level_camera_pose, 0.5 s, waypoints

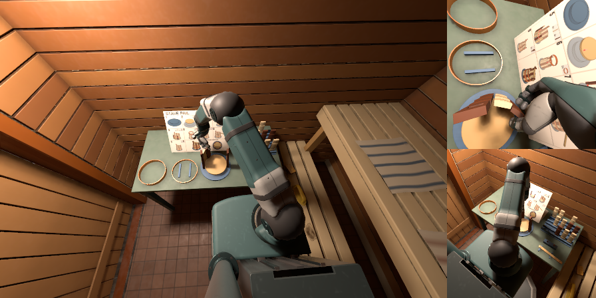R -103 800 512, 40 81 -43, -55 58 60, 29, tips 15 25 124, 24 69 125, 7 68 125. Base. Head -4 58. Camera 1744, 0 85 53, 100 0 0
R474700378540581457445558560029t500500500i500500500m500500500 B500500500 E500500

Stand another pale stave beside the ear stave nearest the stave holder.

R478684378535580452453559565030t500499500m500501500
